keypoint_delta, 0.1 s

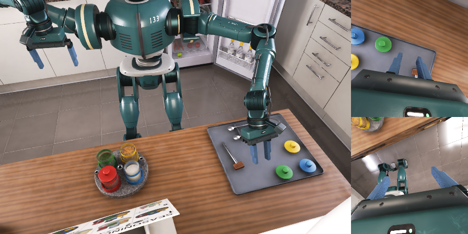R -424 456 686, 0 100 0, -99 0 -10, 110. L 286 684 432, 17 86 -49, -95 1 -32, 38. Base. Camera 785, -1 73 68, 100 2 0

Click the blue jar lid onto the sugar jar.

R500500500 L552507505512499498509499507 B500500500
